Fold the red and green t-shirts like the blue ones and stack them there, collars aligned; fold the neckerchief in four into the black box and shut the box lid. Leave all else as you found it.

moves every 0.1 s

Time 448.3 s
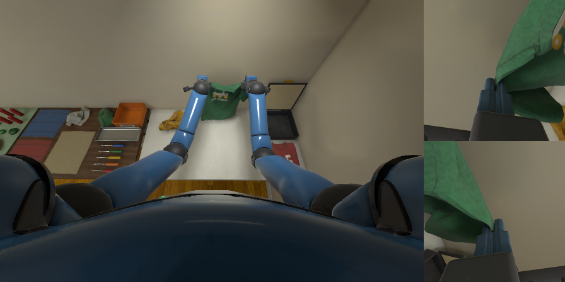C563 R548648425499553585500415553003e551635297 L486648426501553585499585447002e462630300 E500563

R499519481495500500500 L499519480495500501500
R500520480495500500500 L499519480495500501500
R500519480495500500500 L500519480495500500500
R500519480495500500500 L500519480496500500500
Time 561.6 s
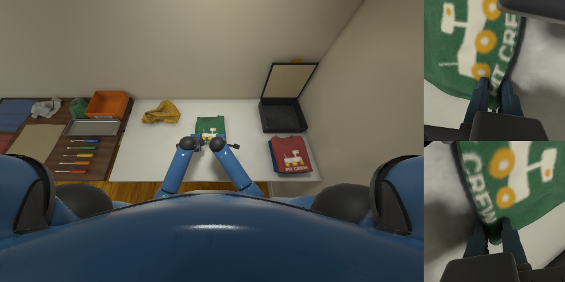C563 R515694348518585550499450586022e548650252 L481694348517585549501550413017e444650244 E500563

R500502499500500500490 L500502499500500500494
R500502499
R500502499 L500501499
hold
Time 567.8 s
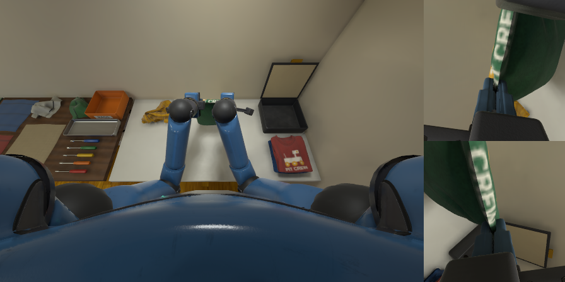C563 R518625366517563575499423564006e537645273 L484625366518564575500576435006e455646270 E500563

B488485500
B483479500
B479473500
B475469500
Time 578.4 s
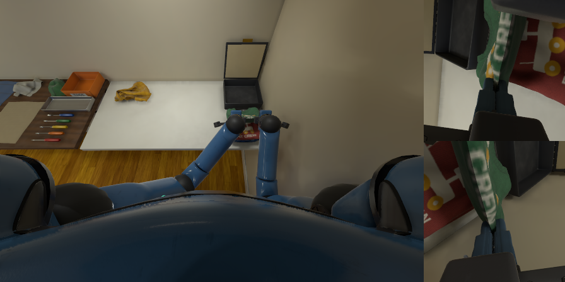C563 R565657366517572568500431573006e553650255 L531657365517572568500568427006e469643272 E500563

R500517488499500500500 L500517488498500500500
R500516489498500500500 L500516489
R500515490 L500515489499500500500
R501515490499500500500 L500514490
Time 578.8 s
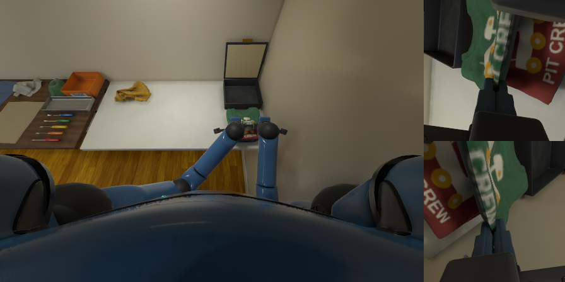C563 R565665361517573566500433574006e552650248 L531664360517573566501567426006e467645268 E500563

R501514491 L500514491499500500500
R500514491499500500500 L500514492
R500513492 L500514492499500500500
R500512493 L500513493
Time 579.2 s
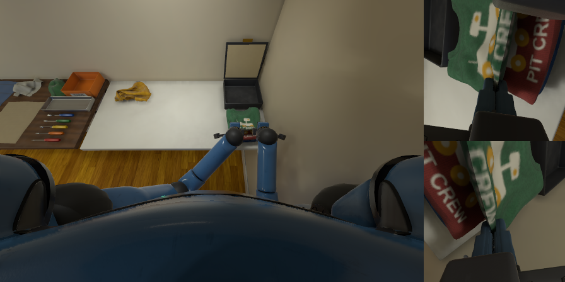C563 R565671357517574565500434575006e552650243 L531671357517574565501566425006e465646265 E500563

R500511494 L500510494499501500500
R500508495499500500500 L500507495
R500504497 L500504497
R500502499 L500502499
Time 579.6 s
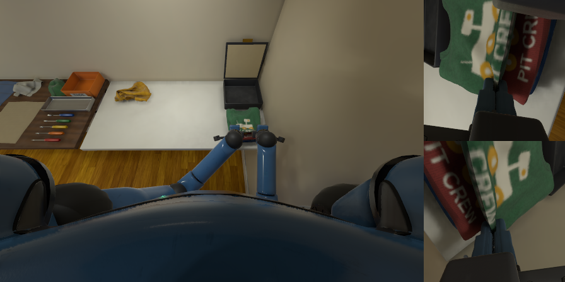C563 R565674356517574565500434575006e552650240 L531674355518574565500566424006e464646264 E500563

hold
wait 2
R500501499 L500501499
R500503498 L500503499
R500504497 L500505498
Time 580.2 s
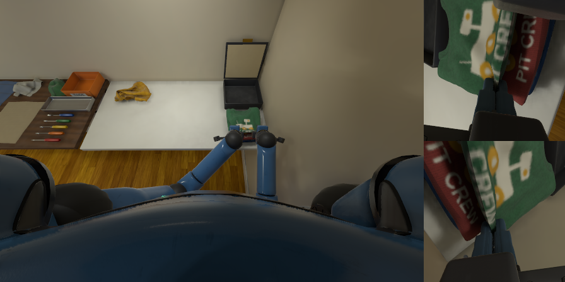C563 R565675355517574565500434575006e552650240 L531674355518574564500566424006e464646264 E500563

R500505496 L500506498
R500505496 L500505499
R500504497 L500503499
hold
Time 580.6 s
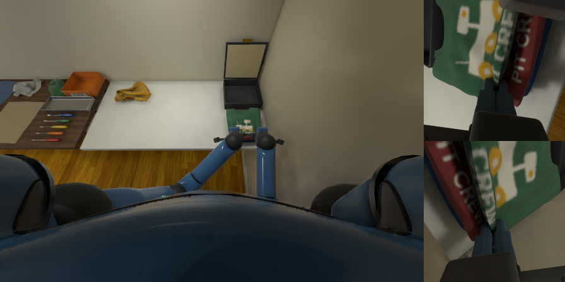C563 R565677354517574565500434575006e552650238 L531677355518574564500566424006e463647263 E500563

hold
L500500500
hold
R500500500500500500510 L500500500500499500510
R500499501500500500503 L500499501500499500504
R500498502500500500512 L500497502500500500513
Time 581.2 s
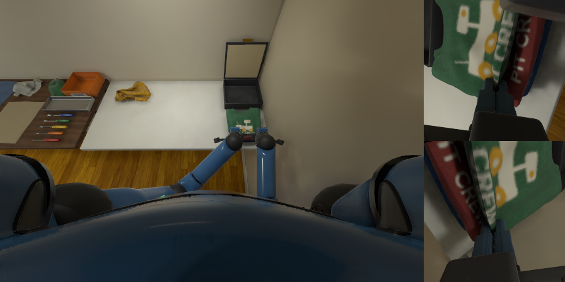C563 R565677354517574565500434575006e552650238 L531677355517574565501566425008e463647263 E500563

R500497503 L500496503
R500496504500500500522 L500496504500500500512
R500496504 L499497504
R499497503 L499498503
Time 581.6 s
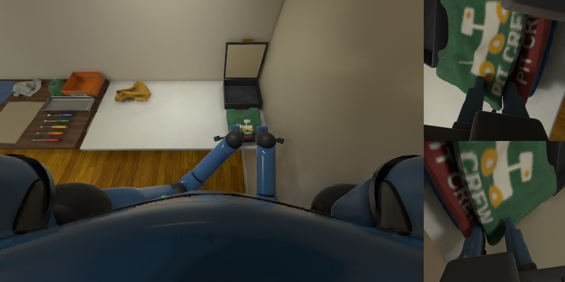C563 R565675356517574565500434575028e552650240 L531675356517574565500566424028e464646264 E500563

hold
hold
hold
L501499499500500500503
R500499498 L501499497
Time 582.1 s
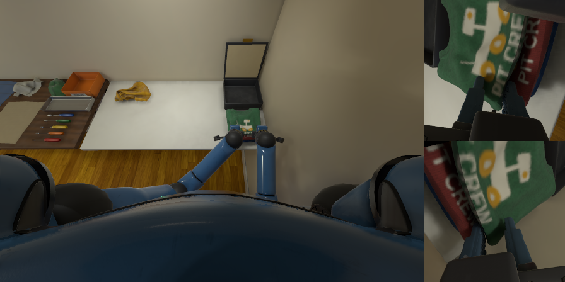C563 R565675356517574565500434575028e552650240 L531675356517574565500566424028e464646265 E500563

R500499495 L500499495
R500499491 L499499492
R500498489 L499498489
R500497487 L500497487
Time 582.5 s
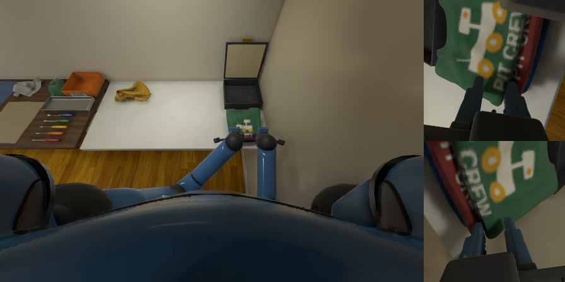C563 R565674352517574565500434575028e552650237 L531674352517574565500566424031e463647263 E500563

R500497487 L500497487
R500497489 L500497489
R500496491 L500496491
R500493493 L499493493
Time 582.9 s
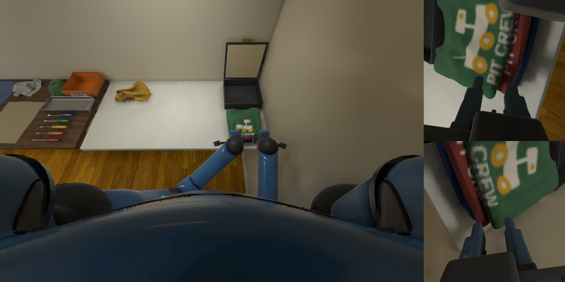C563 R565673347517574565500434575028e552649232 L531673348517574565500566424031e461648260 E500563

R499490495499500500500 L497489495499500500500
R497485496498500500500 L495485496498500500500
R495481496497500499500 L493482497497500500500
R495480497 L492481498
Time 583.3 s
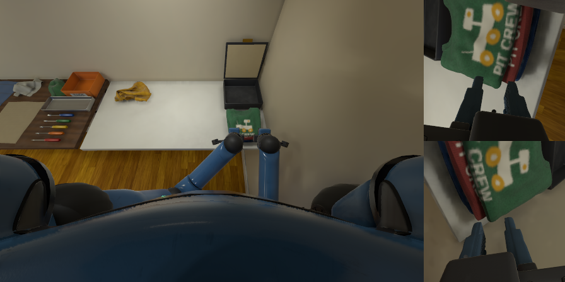C563 R564666345517576563499436577028e552649233 L529666346517576562500563423031e461648260 E500563

R495482498498500500500 L492482498498500500500
R497486498 L494486498498500500500
R498490499498500500500 L496490499
R499495500 L498495499499500500500
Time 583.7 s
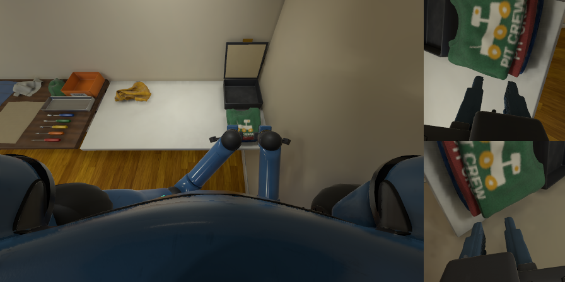C563 R562660345517577561499438579028e552650237 L526660345518577561500562421031e461647261 E500563

L500498500
hold
hold
R498498500500501501503 L496498500500498500500
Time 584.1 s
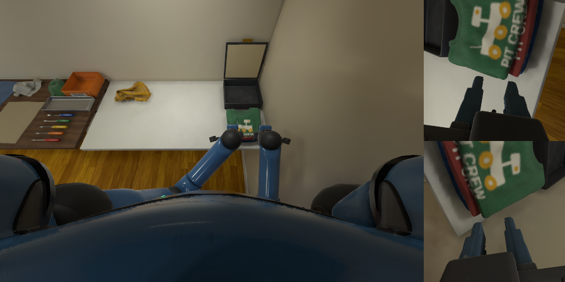C563 R562660345517578561500439579028e552650237 L526660345517578560501561421031e462647261 E500563

R495497500500502502500 L490496501499497499500
R491496501499503503500 L483494503498494497500
R487494501498504505500 L477493505497491496500
R484492501498505506500 L472491506497489496500
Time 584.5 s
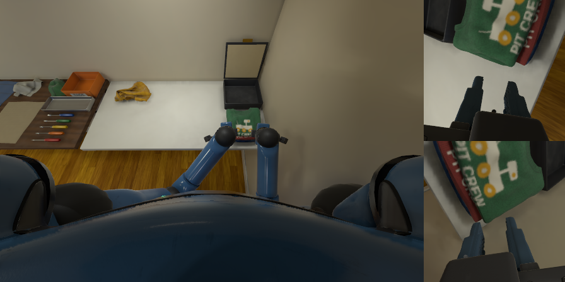C563 R558658345516580558507440580031e553650240 L518657347515579559512558420031e460648261 E500563

R482492502498506507500 L468490506497488495503
R479492502497507508500 L465490506496487495500
R477491502497508509500 L464492506495486494500
R477492503498509509503 L465494506496486494500
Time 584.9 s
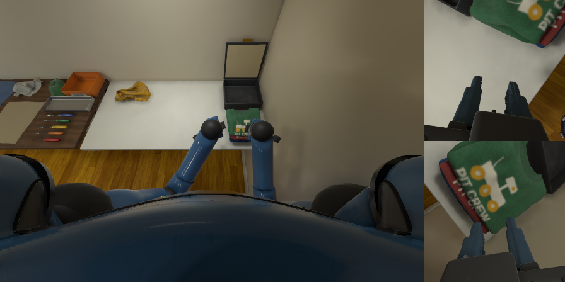C563 R548654346512583554524445580031e552650248 L502653350510582557533551421034e457648262 E500563

R476494503498509509500 L466496506496487494500
R476495503498509509500 L467497505496486494500
R477497503498509509500 L468499504496485493500
R480498503498508508500 L472500503497487493500
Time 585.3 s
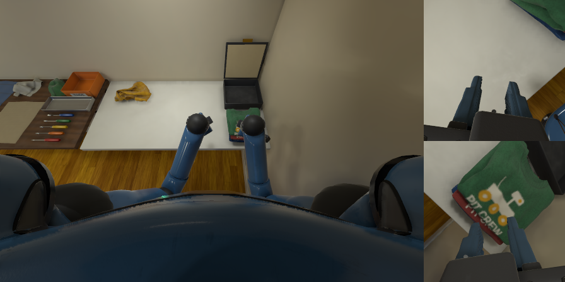C563 R538653347508586550542452577034e550650255 L488652352507584554555542427034e453648262 E500563

R484499502499507507500 L477500502497489495500
R486500502500507507500 L480500502497490495500
R486500502499507506500 L480499503498490495500
R484500503499509507500 L479500502498490495500
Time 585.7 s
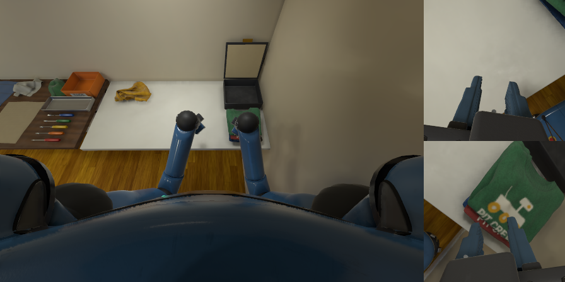C563 R531652348505588548555457572034e548649259 L479652353506585552568534436034e451649262 E500563

R482500504499510508500 L479500502497490495500
R481500504499510508500 L479500502497490494500
R481499504499510507500 L479500502498490494500
R480499504499511508500 L479500502498489495500
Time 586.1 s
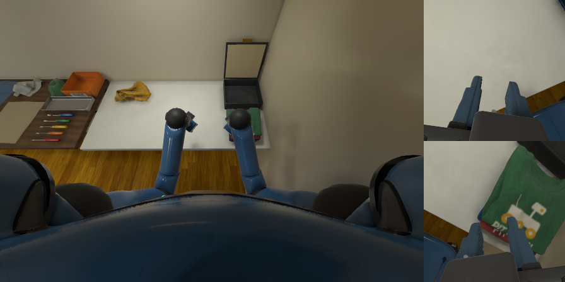C563 R523652350503589546571466562034e546648263 L469653353506587549580525446034e449649262 E500563

R480500504499511509500 L480499502498489495500
R480500504499511509500 L480499502497490494500
R480500504499512508500 L480500502497490494500
R481499505499511508500 L481500502498490495500
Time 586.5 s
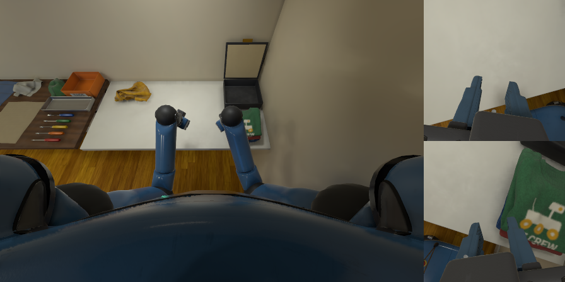C563 R514653352499590544585477548034e542647267 L460652354506588547590516459034e447648264 E500563

R482499505499511508500 L482500501498491495500
R482500504499511508500 L483500501498492495500
R482500503500510508500 L484500501498492495500
R484500503500509507500 L485500501498492496500
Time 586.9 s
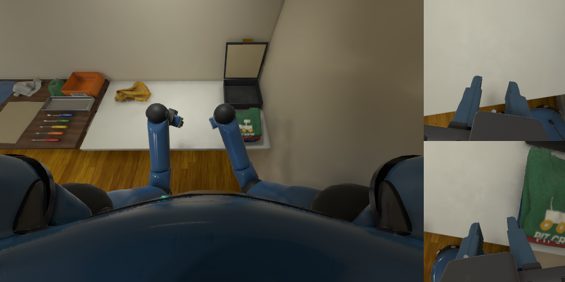C563 R506653354496590544593488534034e540646270 L453652355507589545595507471034e446648265 E500563

R486499503499508506500 L487499501498493497503
R487499503499508506500 L488499501499494497500
R487500503499508506500 L488500501499494497500
R488500503499507505500 L490500501499495497500
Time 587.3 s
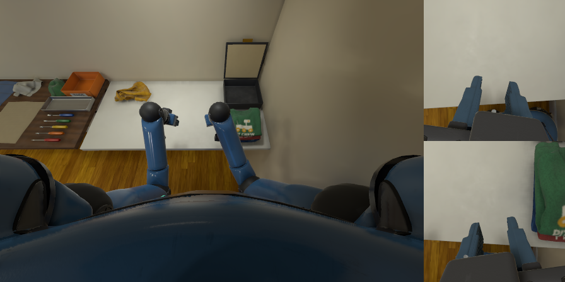C563 R500653355493590543598497522034e537645273 L447652355507590543598502480036e444648266 E500563

R490499502500506504500 L492500501499496497503
R495499501500503503500 L495500500499497498500
R499500500
R500500500
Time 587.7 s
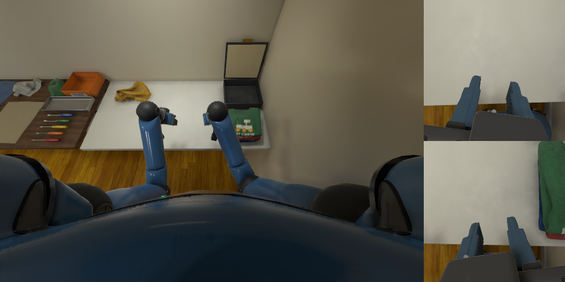C563 R498652356492590543598500518034e536645273 L446653355508590543599499483037e444648267 E500563

hold
hold
hold
B500503500
B500511500
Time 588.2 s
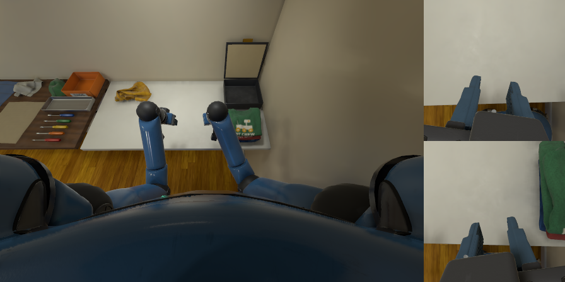C563 R498652356492590543598500518034e536645273 L445652355508590543599500483037e443648267 E500563

B500522500
B500533500
B500542500
B500548500
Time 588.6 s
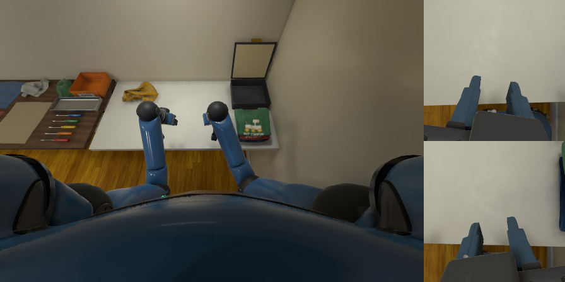C563 R498652356492590543598500518034e539645273 L446652355508590543599500483037e446648267 E500563

B500551500
B500552500
B500550500
B500545500
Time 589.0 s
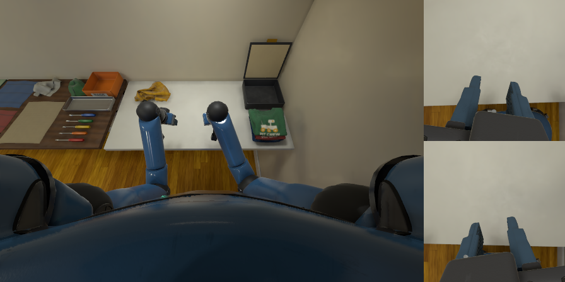C563 R498652356492590543598500518034e539645273 L446653355508590543599499483037e447648267 E500563

B500538500
B500529500
B500519500
hold
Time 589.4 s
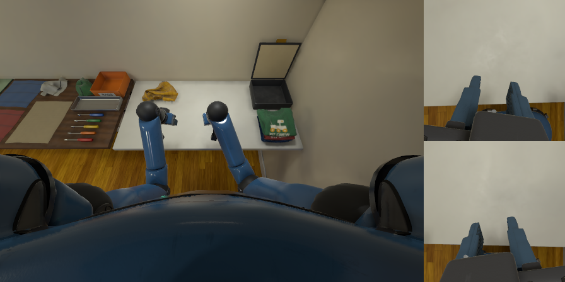C563 R499652356492590543598500518034e538645273 L446653355508590543599499483037e445648267 E500563

B503504500
B509507500
B515514500
L496502503 B520519500
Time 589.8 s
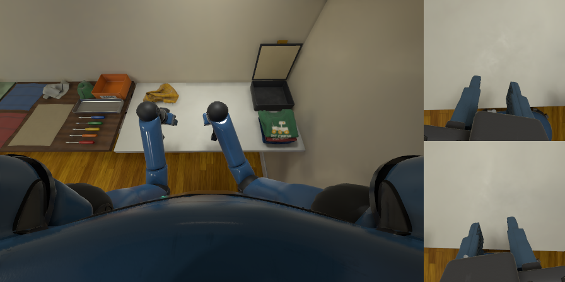C563 R497652356492590543598501518034e536645273 L445652356507590543599500483037e443648266 E500563

B525524500
B530528500
B533531500
B534532500
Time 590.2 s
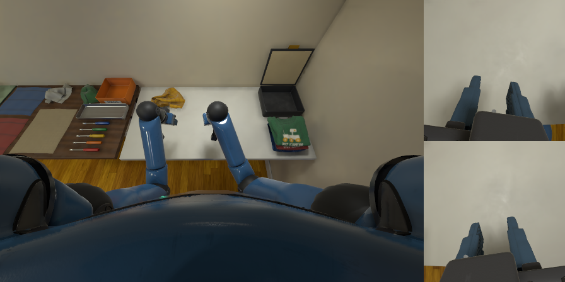C563 R498652356492590543598500518034e538645272 L446652356508590543599499483037e445648265 E500563

B535533500
B535533500
B534533500
B532531500
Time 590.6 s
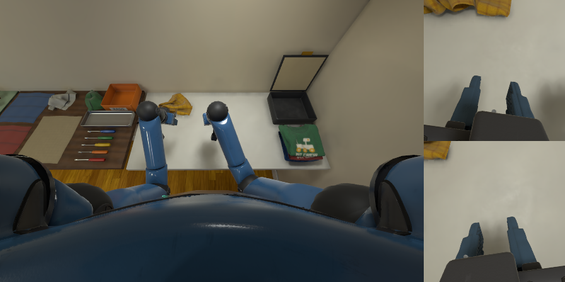C563 R498653356492590543598500518034e538645271 L446653355508590543599499483037e446648265 E500563

B529527500
B525523500
B520519500
B515514500
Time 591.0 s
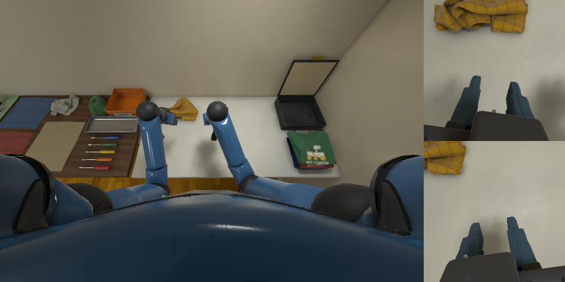C563 R498653356492590543598500518034e537644272 L446653355508590543599499483037e445648265 E500563

B508508500
hold
hold
hold
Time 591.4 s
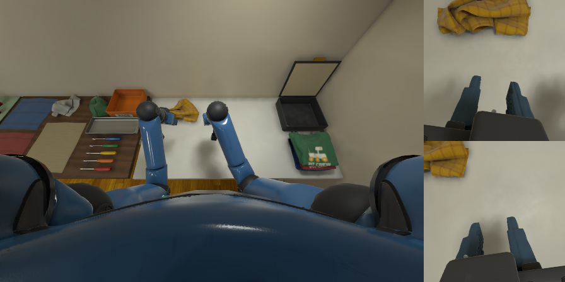C563 R498652356492590543598500518034e536645274 L446652356508590543599499483037e444648267 E500563

hold
hold
hold
hold
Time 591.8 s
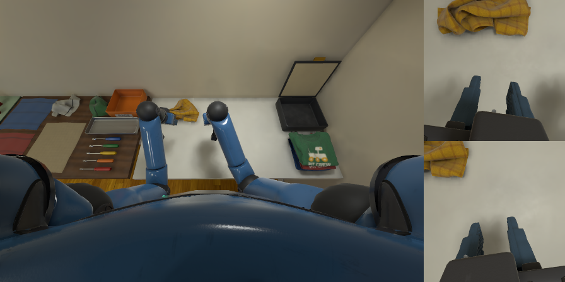C563 R498653356492590543598500518034e537645273 L446653355508590543599499483037e444648266 E500563

hold
hold
hold
R498501501499502501500 L497500497
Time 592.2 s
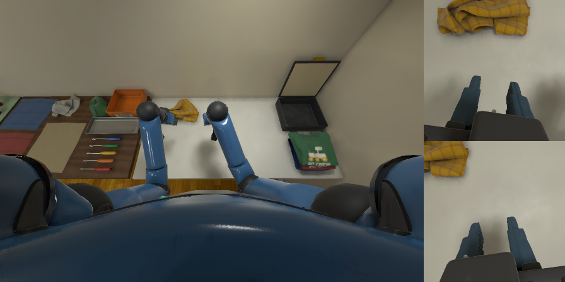C563 R498652356492590543598500518034e536645274 L446652355508590543599499483037e443648267 E500563

R497503503499505502503 L494501494500501500500
R494505504499509504500 L490501490500502500500
R492506505498512506500 L487501486500503500500
R493506505497511506500 L488501485500503500500
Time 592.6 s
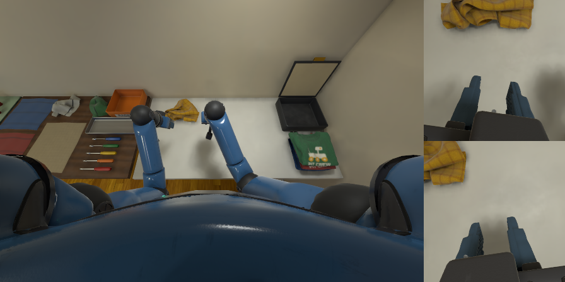C563 R495655358492591541600507503037e535644275 L441653350510590543598499479037e443649263 E500563

R494505505498510505500 L489501488500502500500
R494505505498510505500 L490501490500502500500
R494506505498510505500 L490501489500503500500
R494506506498510505500 L490501488
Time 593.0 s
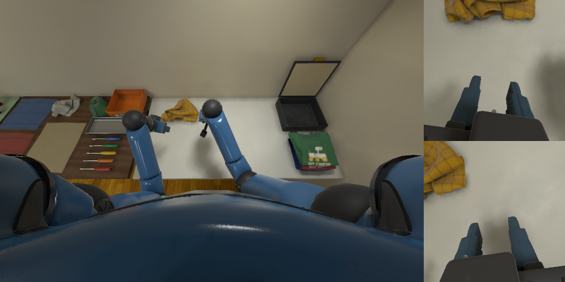C563 R493658360491591540598515487037e534643277 L437653345511590542597499476037e442649259 E500563

R493506506498510506500 L490501488500502500500
R493506505498511506500 L489501488500503500500
R493507505498511505500 L489501488
R493507506498511505500 L489501488500502500500
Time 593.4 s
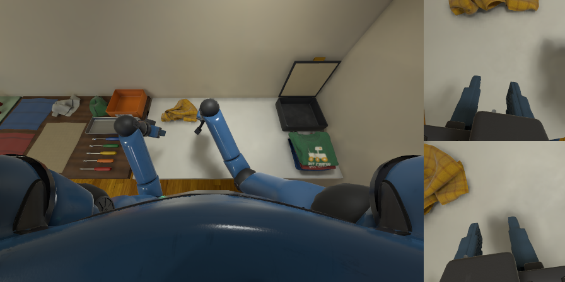C563 R489661363490592538593522471037e533642279 L432654340513590542596499473037e442650255 E500563

R493506506499511506500 L490501489499503500500
R493507506499511506500 L490501489
R492507506498511506500 L491501489500502501500
R493507506498510505500 L492501490
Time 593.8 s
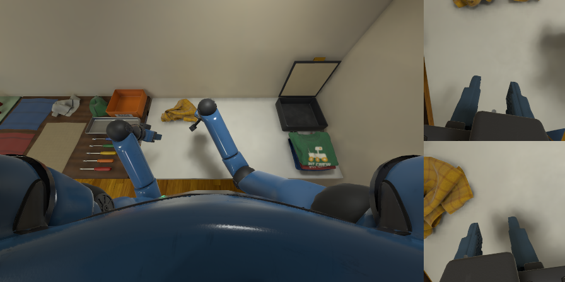C563 R486664365489592537584529455037e531641280 L428654335514590541595500469037e442650252 E500563

R493507506499510505500 L492501491500502500500
R493507506499510505500 L492501492
R492507507499510506500 L493501493500501500500
R491509508499511507500 L494501493500501500500
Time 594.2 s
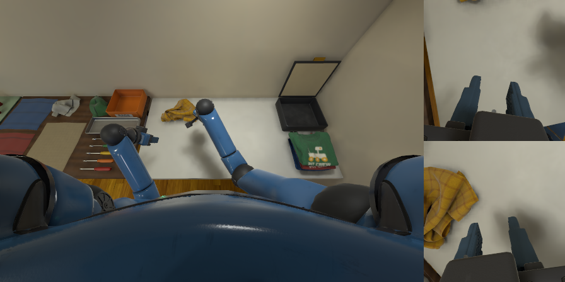C563 R483668369487592538573535441037e530640282 L424655332515590541594499467037e443650250 E500563

R489512510499512507500 L495500494500501500500
R488513511500512506500 L497500496500501500500
R488513512501511506500
R488514512501511506500
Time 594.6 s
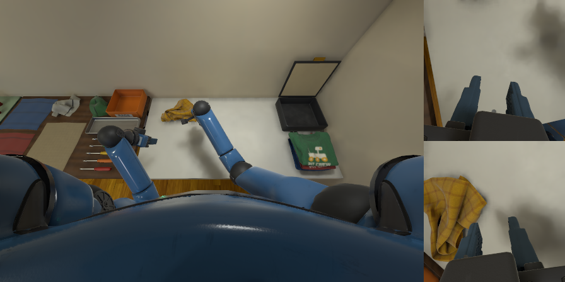C563 R478673373485591540560540431037e528638284 L423655330516590541594499466037e443650249 E500563

R488515512501510507500
R487516513501510506500
R488516514501510506500
R488515513501509506500
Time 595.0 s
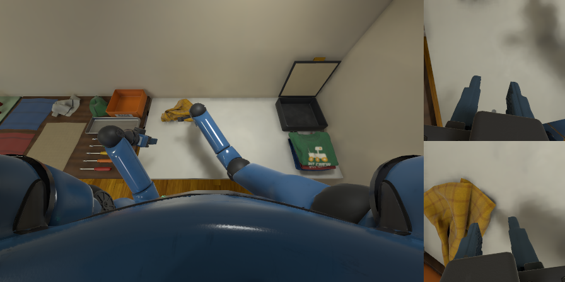C563 R472681380483589543542546422037e526636287 L423655330515590541594499466037e443650249 E500563

R489514512502508505500
R491512510502506504500
R493510509501505503500
R495507506500504502500
